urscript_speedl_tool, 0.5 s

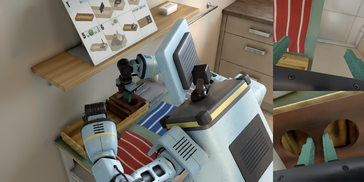R -90 968 1193, -1 100 1, 73 1 -69, 17. L -169 858 731, 0 100 0, -69 0 -72, 110. Base. Camera 1052, -2 61 79, 100 4 0

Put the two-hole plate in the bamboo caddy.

speedl(in_tool([-0.005, 0.001, 0.016, 0.00, -0.01, 0.00]), a=5) # right
rq_move(236) # right
speedl(in_tool([0.000, 0.000, 0.000, 0.00, 0.00, 0.00]), a=5) # left
rq_move(0) # left
set_base([0.000, 0.000, 0.000])
